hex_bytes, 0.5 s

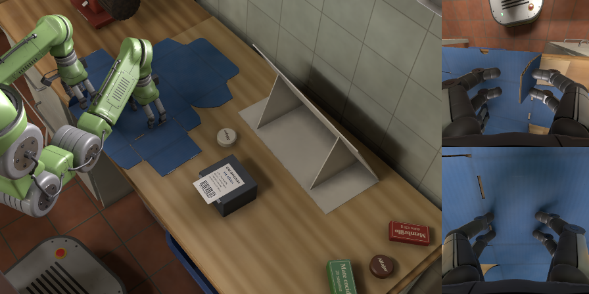R -226 1273 1029, 0 100 0, -63 0 78, 67, tips 19 -43 145, 18 41 144, -18 40 144, -18 -45 145. L -417 1247 1057, 13 98 -16, -61 21 76, 46, tips 18 32 130, 18 -30 131, -18 -30 131, -18 32 131. Base. Camera 1298, 0 82 58, 100 0 0

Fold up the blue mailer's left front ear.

7FF7FC8018008008007648008008008008008008008008008008008008056AE9D8800800800A308008008008008008008008008008007FA7F4800800800
